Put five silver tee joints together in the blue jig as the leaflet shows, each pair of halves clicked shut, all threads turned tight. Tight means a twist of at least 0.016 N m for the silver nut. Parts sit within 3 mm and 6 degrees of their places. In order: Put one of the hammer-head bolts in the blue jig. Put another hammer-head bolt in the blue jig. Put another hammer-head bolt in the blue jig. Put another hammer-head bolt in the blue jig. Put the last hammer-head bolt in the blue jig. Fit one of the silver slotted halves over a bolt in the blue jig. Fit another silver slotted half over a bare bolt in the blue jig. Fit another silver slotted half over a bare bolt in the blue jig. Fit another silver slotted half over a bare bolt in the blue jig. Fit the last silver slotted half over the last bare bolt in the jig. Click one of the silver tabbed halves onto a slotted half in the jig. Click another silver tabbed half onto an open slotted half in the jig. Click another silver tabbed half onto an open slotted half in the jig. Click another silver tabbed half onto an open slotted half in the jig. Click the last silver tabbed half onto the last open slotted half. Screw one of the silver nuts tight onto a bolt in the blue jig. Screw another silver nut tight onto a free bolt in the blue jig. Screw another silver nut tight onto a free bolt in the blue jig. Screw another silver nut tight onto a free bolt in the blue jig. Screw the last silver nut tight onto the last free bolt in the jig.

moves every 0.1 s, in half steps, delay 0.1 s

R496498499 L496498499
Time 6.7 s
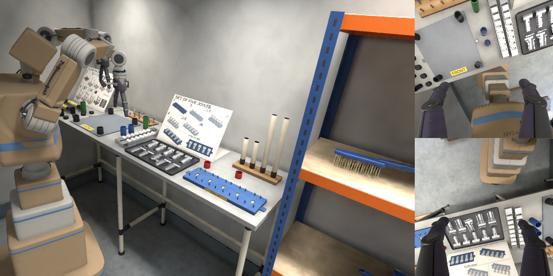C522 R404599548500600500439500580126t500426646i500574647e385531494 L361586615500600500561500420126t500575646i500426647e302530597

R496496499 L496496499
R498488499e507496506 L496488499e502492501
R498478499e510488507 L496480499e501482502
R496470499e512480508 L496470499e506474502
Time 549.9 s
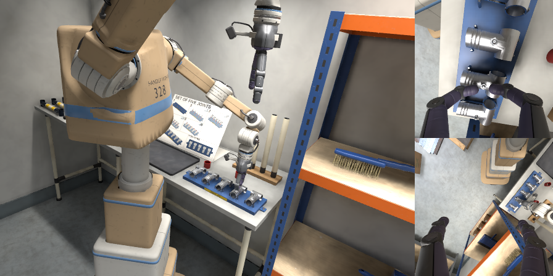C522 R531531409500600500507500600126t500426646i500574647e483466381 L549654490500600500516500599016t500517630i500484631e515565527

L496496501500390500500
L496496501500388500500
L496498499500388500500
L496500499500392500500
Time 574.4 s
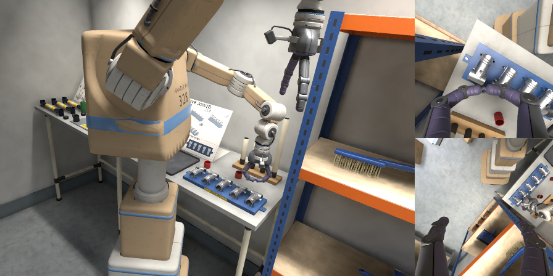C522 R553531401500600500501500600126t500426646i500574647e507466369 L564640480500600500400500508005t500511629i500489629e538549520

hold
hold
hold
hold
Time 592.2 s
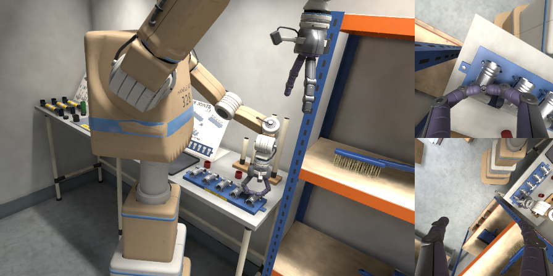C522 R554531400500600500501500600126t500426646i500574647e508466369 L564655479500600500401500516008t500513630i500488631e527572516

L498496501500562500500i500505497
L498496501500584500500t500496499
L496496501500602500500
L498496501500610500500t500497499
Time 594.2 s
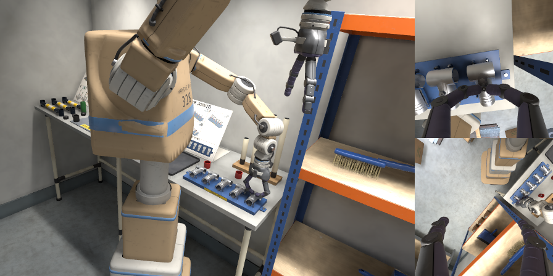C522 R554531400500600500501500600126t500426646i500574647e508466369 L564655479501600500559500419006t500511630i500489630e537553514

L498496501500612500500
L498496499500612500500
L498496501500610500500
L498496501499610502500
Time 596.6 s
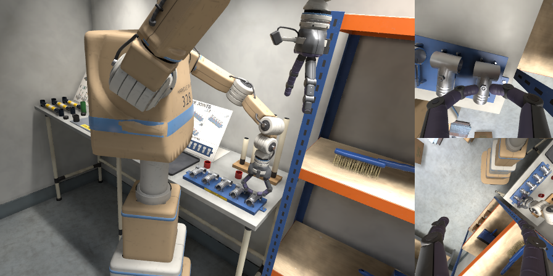C522 R554531400500600500501500600126t500426646i500574647e508466369 L564654479500600500599500485016t500517630i500484631e536557516

L498498501502388501500
L496498501502388501500
L496498499500388500500
L498496499501388498500
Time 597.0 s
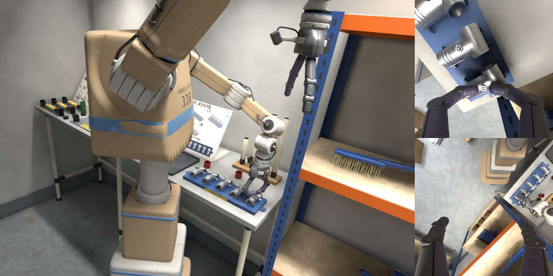C522 R554531400500600500501500600126t500426646i500574647e508466369 L564654479499600500577500564016t500517630i500484631e534561516

L498496501501392498500
L496498501500390500500
L496498501500390500500
L496498501500388500500
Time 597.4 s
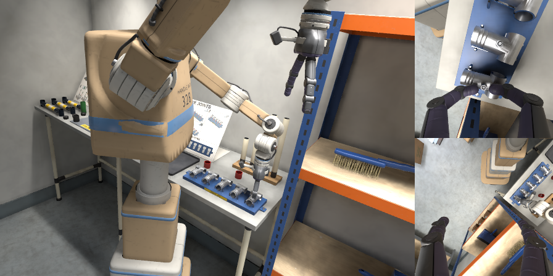C522 R554531400500600500501500600126t500426646i500574647e508466369 L564654479500600500505500600016t500517630i500484631e531565516

L498496501500390500500
L498496499500388500500
L496498499500390500500
L496500499500388500500
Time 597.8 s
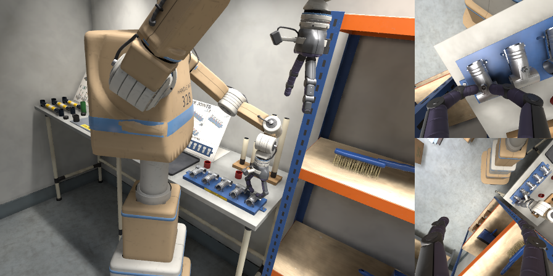C522 R554531400500600500501500600126t500426646i500574647e509466369 L564654479500600499429500571016t500517630i500484631e529569516

L498502501502388501500
L498502501502396499500
L498498501501436498500
L496498501500476500500
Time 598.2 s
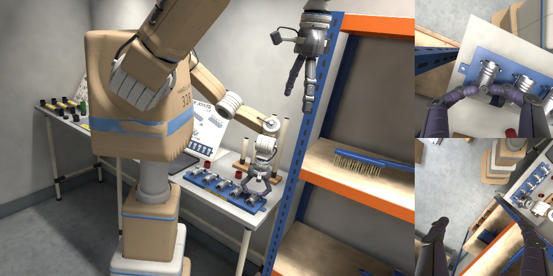C522 R554531400500600500501500600126t500426646i500574647e508466369 L564655479500600500400500509017t500517630i500484631e526572515

hold
hold
L498496499t500494500i500505500
hold
L498496499i500505500
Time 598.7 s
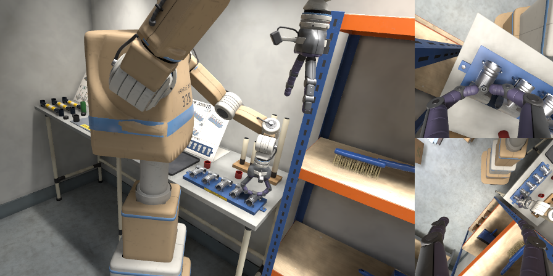C522 R554531400500600500501500600126t500426646i500574647e509466369 L564655479499600500400499507012t500514630i500486631e526572515

L498496499499502498500t500501500i500505500
L498496499499512498500t500501499i500502499
L496498501500524500500t500498498i500504497
L496498501500542500500t500496498i500504497
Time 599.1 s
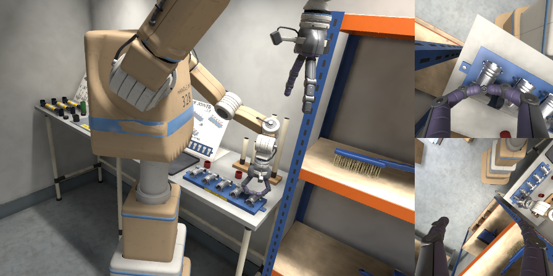C522 R554531400500600500501500600126t500426646i500574647e509466369 L564655479500600499401500514008t500513630i500489631e526572515

L498496501500562500500t500496498
L498496501500584500500
L498496501500600500500i500504498
L498496501500608500500t500497499
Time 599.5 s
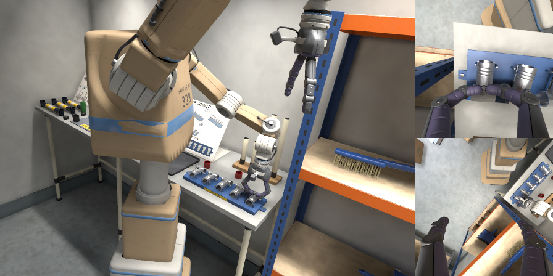C522 R554531400500600500501500600126t500426646i500574647e509466369 L564655479500600500421500562006t500512629i500489630e528569515

L496496501500610500500
L498496501500612500500
L498496501500612500500
L498496501499612502500
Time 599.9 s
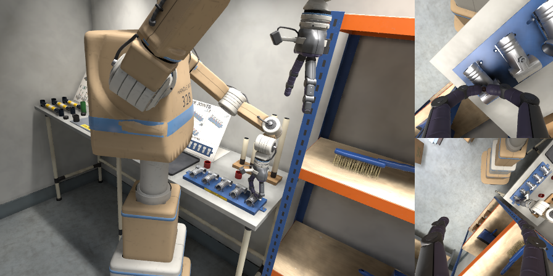C522 R554531400500600500501500600126t500426646i500574647e508466369 L564655479500600500492500600006t500512630i500489630e531566515

L498496501499608502500
L498496501500610500500
L498496501498610499500
L496496501500612500500
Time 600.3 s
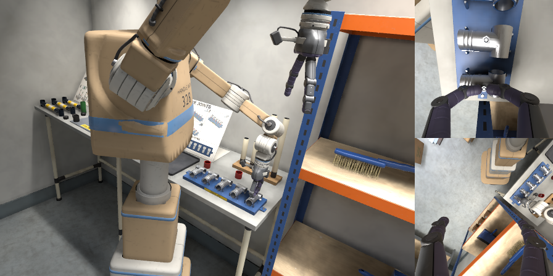C522 R554531400500600500501500600126t500426646i500574647e508466369 L564655479500600500568500574006t500512630i500489630e533562515

L496496501500612500500
L498496501500610500500
L498496501500612500500
L498496501500610500500
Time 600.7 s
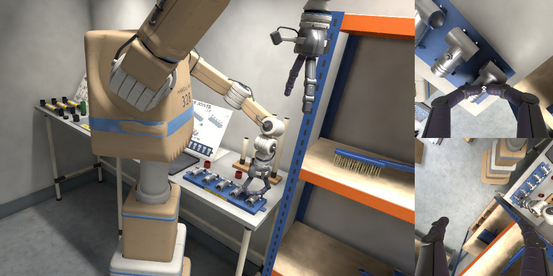C522 R554531400500600500501500600126t500426646i500574647e508466369 L564655479500600501600500499006t500512630i500489630e535558514

L498496501498608499500
L498496501500610500500
L498496501500610500500
L498496501500612500500
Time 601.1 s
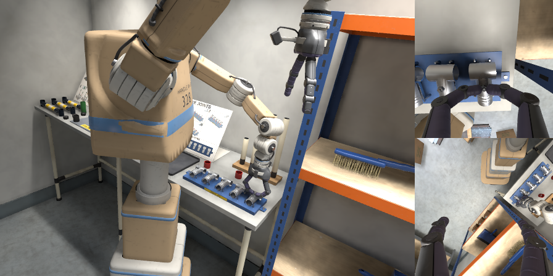C522 R554531400500600500501500600126t500426646i500574647e508466369 L564655479501600501566500425006t500512630i500489630e537554514

L496496501500608500500
L498496499499608502500
L498496499499610502500
L498496501498612499500
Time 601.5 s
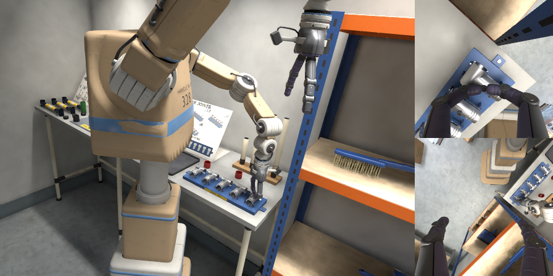C522 R554531400500600500501500600126t500426646i500574647e508466369 L564655479500600501491501400006t500512630i500489630e539549511

L498496501498604499500
L498496501500564500500
L498498501500522500500
hold
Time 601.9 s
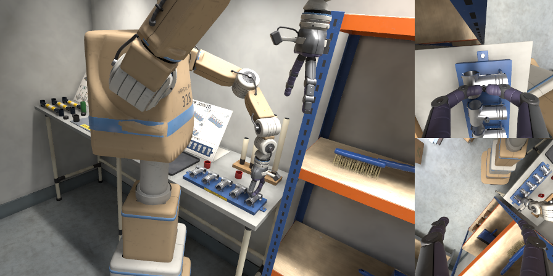C522 R554531400500600500501500600126t500426646i500574647e508466369 L564655478500600500436500423005t500511630i500490630e539546510

hold
L498498501500494500500i500503499
L498496501500486500500t500499500i500501500
L498496501500462500500t500501500i500499500
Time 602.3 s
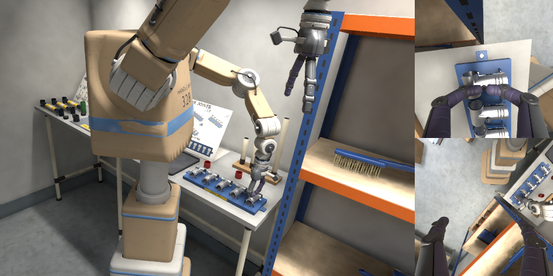C522 R554531400500600500501500600126t500426646i500574647e509466369 L564655478500600500438500422005t500511630i500490630e539546510

L498496501500436500500t500504500i500497500
L498494501501412498500t500505500i500496500
L496494501501396498500i500496500
L496496501500392500500
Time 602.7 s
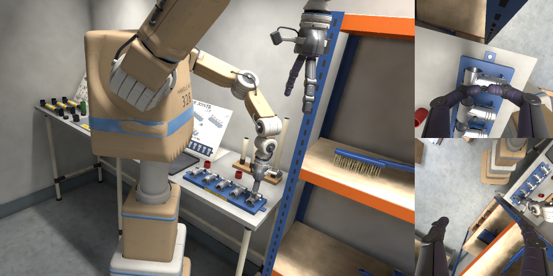C522 R554531400500600500501500600126t500426646i500574647e508466369 L564654479501600500486500401012t500516630i500487630e539550513

L498496501500390500500i500498500
L498496501500388500500
L496498501500388500500
L496498501500388500500
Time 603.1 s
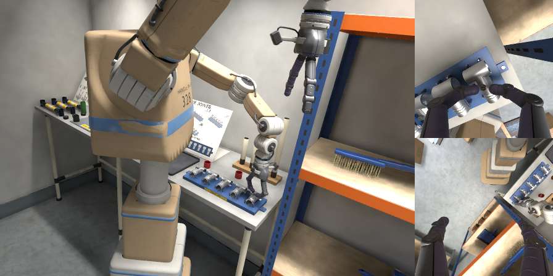C522 R554531400500600500501500600126t500426646i500574647e508466369 L564654479500600500564500423016t500517630i500484630e537555515

L498498501502388501500
L496496501502390501500
L496496501500392500500
L498498501501390498500
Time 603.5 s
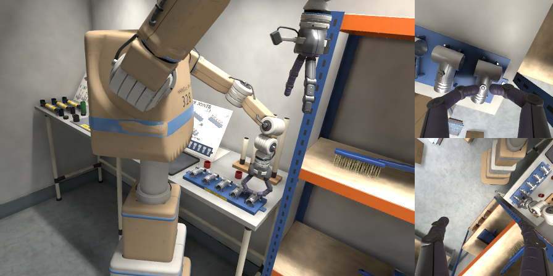C522 R554531400500600500501500600126t500426646i500574647e508466369 L564654479500600500600500495016t500517630i500484630e535559515

L498498499501388498500
L496498499500388500500
L496498501500388500500
L496496501500388500500
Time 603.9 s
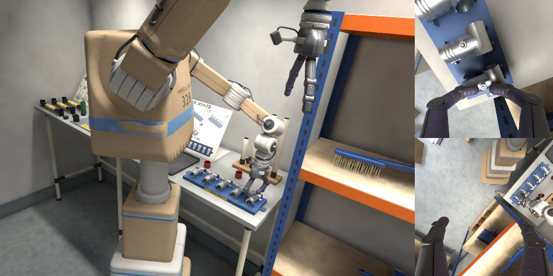C522 R554531400500600500501500600126t500426646i500574647e508466369 L564654479500600500571500571016t500517630i500484630e533563516

L496496501500386500500
L496498501500388500500
L498498501500388500500
L498496499500388500500
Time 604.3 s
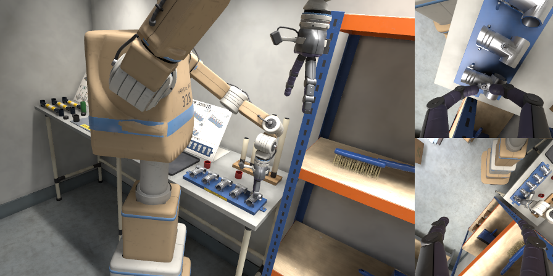C522 R554531400500600500501500600126t500426646i500574647e508466369 L564654479500600500495500600016t500517630i500484630e530567516

L496496499502388501500
L498498501502388501500
L498502501500390500500
L498500501501388498500
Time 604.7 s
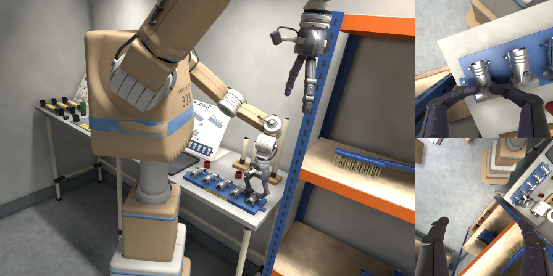C522 R554531400500600500501500600126t500426646i500574647e508466369 L564654479499600500422499563016t500517630i500484630e528570515

L496500501501396498500e494510498
L496500499501434498500
L498498499500476500500
hold
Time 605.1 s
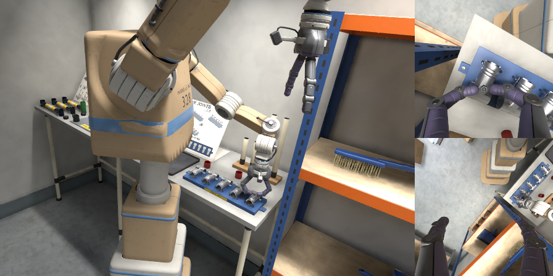C522 R554531400500600500501500600126t500426646i500574647e508466369 L564655479500600500400500508016t500517630i500484630e527572515

hold
L498496501
hold
L498496501501502498500t500495500i500504500
L496496501501506498500
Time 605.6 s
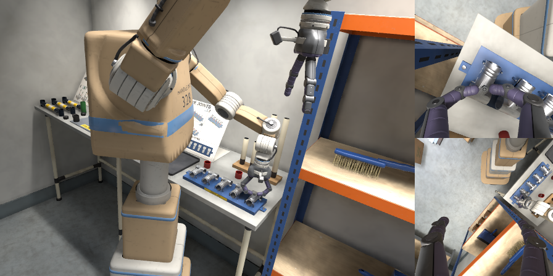C522 R554531400500600500501500600126t500426646i500574647e508466369 L564655479500600500400500508015t500516630i500485630e527572515

L496496501500524500500t500495500
L496496501500552500500t500496500i500504500
L498496501500576500500t500502500i500504500
L498498501500596500500t500501499i500501499
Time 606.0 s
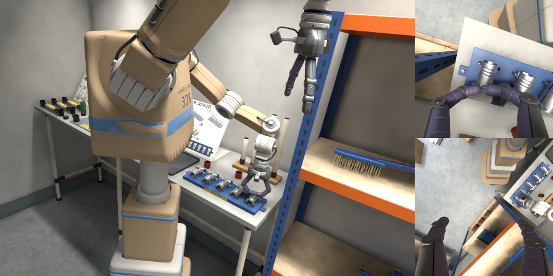C522 R554531400500600500501500600126t500426646i500574647e508466369 L564655479500600500409500542007t500512630i500488631e528571515

L498498501500610500500t500499498i500504498
L496496501499614502500t500495497i500505496
L498496501499612502500i500506497
L498496501500610500500t500495498i500506497
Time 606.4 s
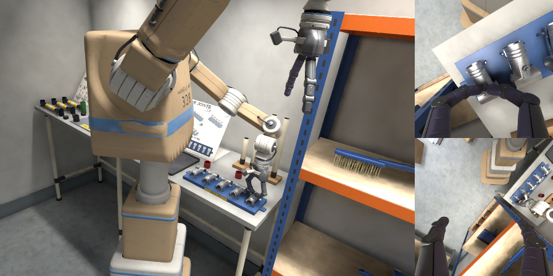C522 R554531400500600500501500600126t500426646i500574647e508466369 L564655479500600500469500595005t500512629i500490629e530567515

L498496501500612500500
L498496501500612500500
L496498501500610500500i500507497
L498498501500610500500
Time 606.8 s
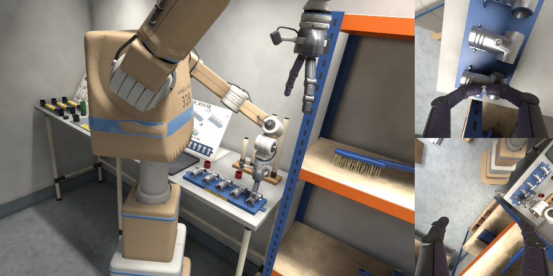C522 R554531400500600500501500600126t500426646i500574647e508466369 L564655479500600501550499586005t500511629i500490630e532564515

L498496501499610502500
L498496501499614502500
L498498501498612499500
L496498501498610499500
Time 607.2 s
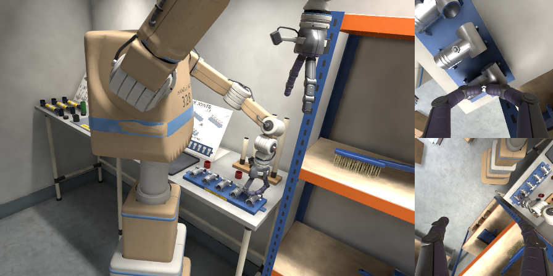C522 R554531400500600500501500600126t500426646i500574647e508466369 L564655479500600500598500521005t500511629i500490630e534560515

L496498501500612500500
L498498501500610500500
L498498501500612500500
L498496501500612500500
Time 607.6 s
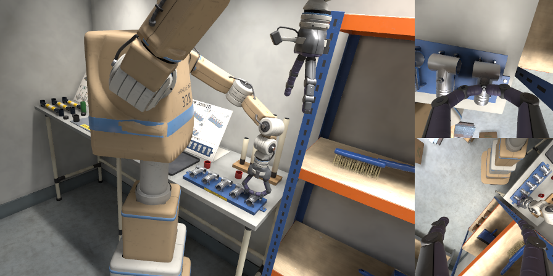C522 R554531400500600500501500600126t500426646i500574647e508466369 L564655479500600500582500442005t500511629i500490630e536555514

L498496501500612500500
L498498499500610500500
L498498499498612499500
L498498501498610499500
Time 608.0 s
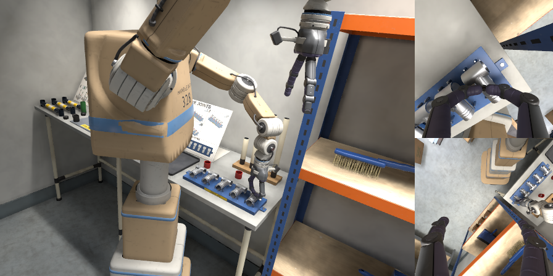C522 R554531400500600500501500600126t500426646i500574647e508466369 L564655478501600500511500401005t500511629i500490630e538551513

L498498501500610500500
L498498501500610500500
L498496501500586500500
L498496501500540500500
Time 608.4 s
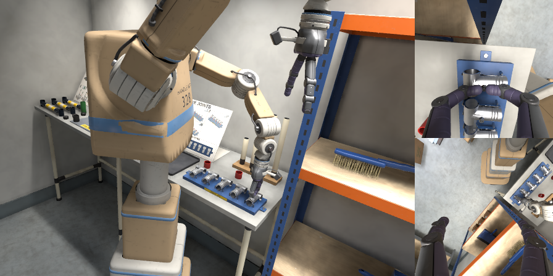C522 R554531400500600500501500600126t500426646i500574647e508466369 L564655479501600500439500421005t500511629i500490630e539546510

L496498501500510500500
L498498501
hold
Li500507496
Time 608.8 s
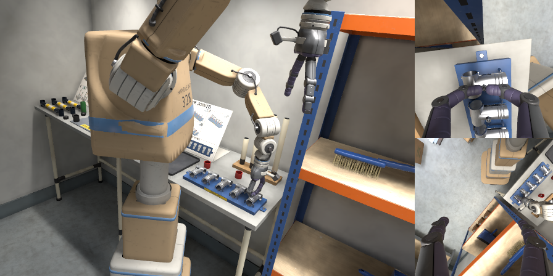C522 R554531400500600500501500600126t500426646i500574647e508466369 L564655479501600500435500424005t500511629i500490630e540546510

L498498501500496500500t500498499i500504498
L498498501500492500500t500501500i500499500
L498496501500474500500t500503500i500498500
L496496501500446500500t500505500i500495500
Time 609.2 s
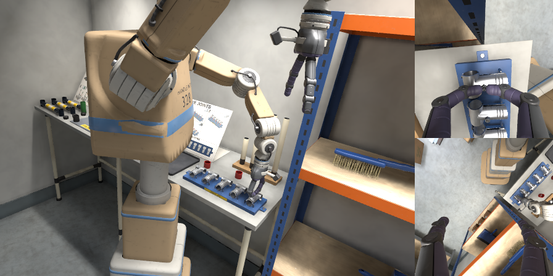C522 R554531400500600500501500600126t500426646i500574647e508466369 L564654479500600500443500418006t500512629i500489630e539546510

L496496501500420500500i500495500
L498494501500402500500
L498494501500394500500i500497501
L496496501501390498500t500501501
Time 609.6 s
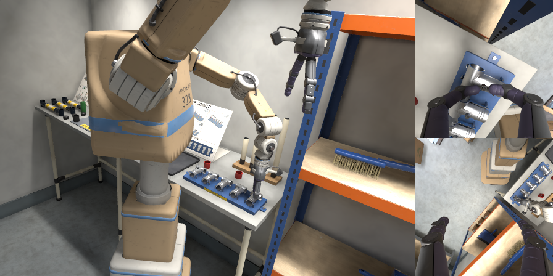C522 R554531400500600500501500600126t500426646i500574647e508466369 L564654478500600500508500400015t500516629i500485630e538550513

L495498503501388498500
L498498501500386500500
L498496501500390500500
L496496501500390500500
